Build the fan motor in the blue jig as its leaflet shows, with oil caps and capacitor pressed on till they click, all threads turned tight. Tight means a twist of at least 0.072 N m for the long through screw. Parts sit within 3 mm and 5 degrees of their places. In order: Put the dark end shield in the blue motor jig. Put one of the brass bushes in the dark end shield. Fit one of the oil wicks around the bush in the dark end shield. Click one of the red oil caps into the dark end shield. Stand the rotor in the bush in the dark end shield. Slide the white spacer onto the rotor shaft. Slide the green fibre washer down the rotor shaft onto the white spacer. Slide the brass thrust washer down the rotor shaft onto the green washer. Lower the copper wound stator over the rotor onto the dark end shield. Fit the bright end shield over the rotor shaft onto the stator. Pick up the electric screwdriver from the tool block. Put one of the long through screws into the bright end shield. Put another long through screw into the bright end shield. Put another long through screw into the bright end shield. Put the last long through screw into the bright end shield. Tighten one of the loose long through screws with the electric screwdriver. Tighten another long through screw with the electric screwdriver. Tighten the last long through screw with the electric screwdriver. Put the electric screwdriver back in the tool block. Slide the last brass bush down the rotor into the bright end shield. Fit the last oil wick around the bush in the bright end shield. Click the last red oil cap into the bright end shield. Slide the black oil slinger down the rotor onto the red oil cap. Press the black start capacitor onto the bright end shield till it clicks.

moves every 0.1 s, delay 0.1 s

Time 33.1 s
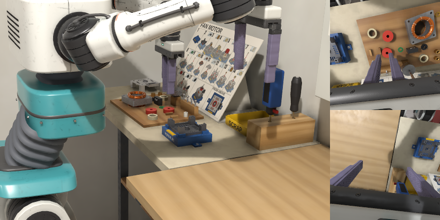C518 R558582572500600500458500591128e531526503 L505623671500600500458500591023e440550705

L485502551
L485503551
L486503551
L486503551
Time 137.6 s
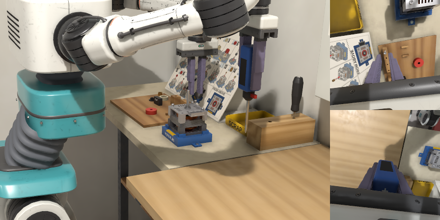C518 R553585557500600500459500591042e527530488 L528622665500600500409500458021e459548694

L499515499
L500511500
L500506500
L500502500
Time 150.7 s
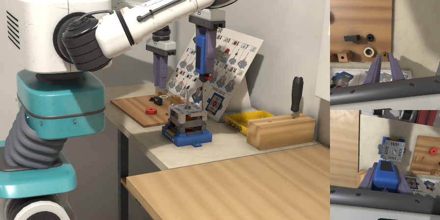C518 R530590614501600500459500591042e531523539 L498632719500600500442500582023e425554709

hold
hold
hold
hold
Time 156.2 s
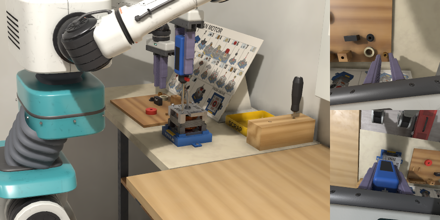C518 R515589608500600500458500591042e531520534 L498632719500600500442500582023e425554709

hold
R501509500
R501509500
hold
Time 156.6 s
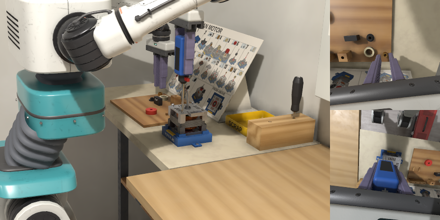C518 R515589608500600500458500591042e531520534 L498632719500600500442500582023e425554709

hold
R501509500
hold
hold
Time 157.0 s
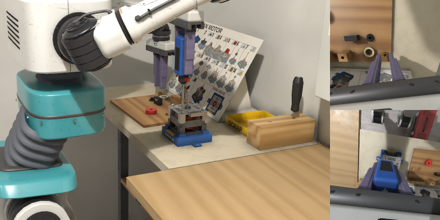C518 R516590608500600500458500591042e531520534 L498632719500600500442500582023e425554709

hold
hold
hold
hold
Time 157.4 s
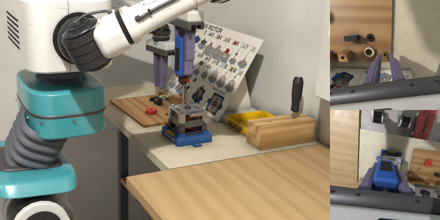C518 R515590608500600500458500591042e531520534 L498632719500600500442500582023e425554709

hold
hold
hold
hold
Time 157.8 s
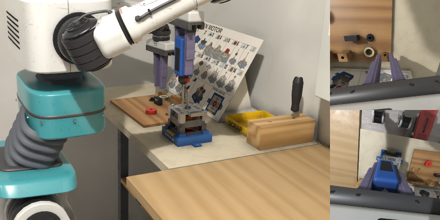C518 R515590608500600500456500590042e531520534 L498632719500600500442500582023e425554709

hold
hold
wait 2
R501504500
R501501500500501500500
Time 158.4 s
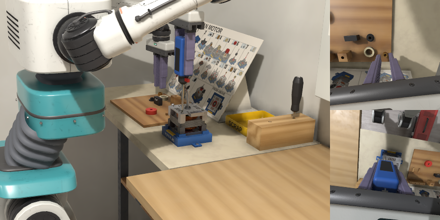C518 R515590608500600500457500590042e531520534 L498632719500600500442500582023e425554709

R501498500500499500500
R500495500
R500489500500499500500
R500485500
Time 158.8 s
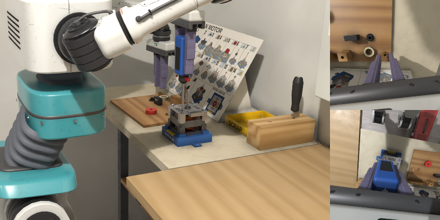C518 R516589607500600500456500590042e531520534 L499633719500600500442500582023e425554709

R500489500
hold
hold
hold
R497499507
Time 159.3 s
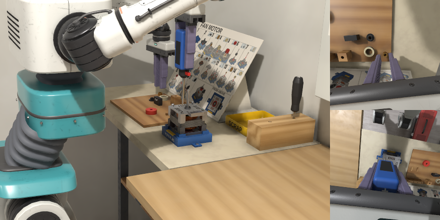C518 R516585607500600500455500589042e530519534 L499633719500600500442500582023e425554709

R493500516500501500500e495496516
R488500525500502500500e492495525
R486500531500502500500e490498531
R487500527501502500500e491500527
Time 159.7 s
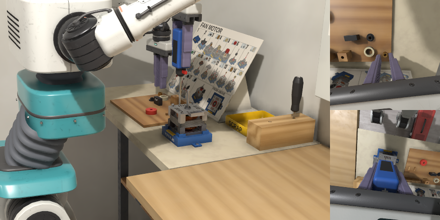C518 R514585612500600500456500590042e528518541 L499632719500600500442500582023e425554709

R491501519501502500500e493500517
R496503509
R499507502
R500508500
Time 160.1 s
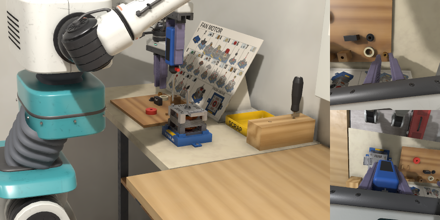C518 R509586623500600500459500591042e525518549 L499633719500600500442500582023e425555709

R500507500
R500507500
R500509500
R500510500
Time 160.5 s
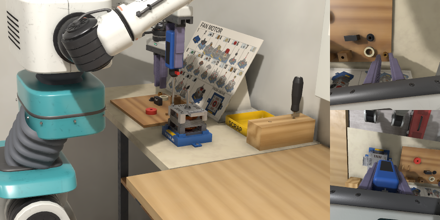C518 R509589623500600500459500591042e526519549 L499632719500600500442500582023e425554709

hold
hold
hold
hold
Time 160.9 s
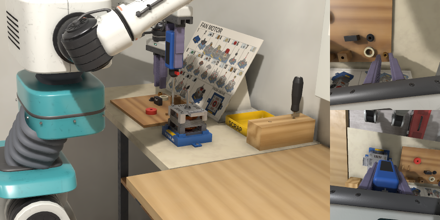C518 R509589623500600500459500591042e526519550 L498632719500600500442500582023e425554709

R500510500
R500510500
hold
hold
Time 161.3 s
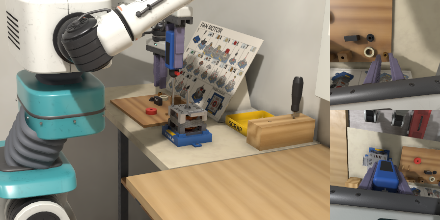C518 R509589623500600500459500591042e526519550 L498632719500600500442500582023e425555709

hold
hold
hold
hold
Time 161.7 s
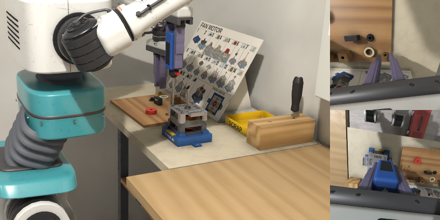C518 R509589623500600500459500591042e526519550 L498632719500600500442500582023e425555709

hold
R500509500
hold
hold
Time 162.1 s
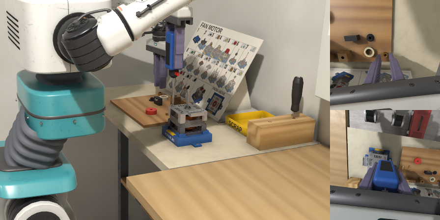C518 R509589623500600500459500591042e526519550 L498632719500600500442500582023e425554709

R500509500
R500509500
hold
hold
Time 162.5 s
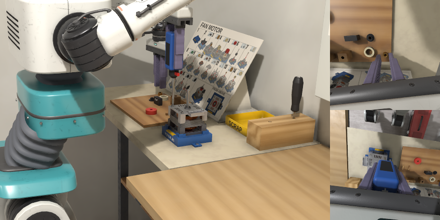C518 R509590623500600500459500591042e526519550 L498632719500600500442500582023e425554709

hold
hold
hold
hold
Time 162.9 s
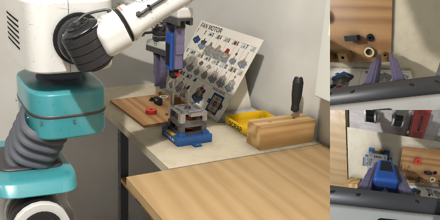C518 R509590623500600500459500591042e526520550 L498632719500600500442500582023e425554709

hold
hold
hold
hold
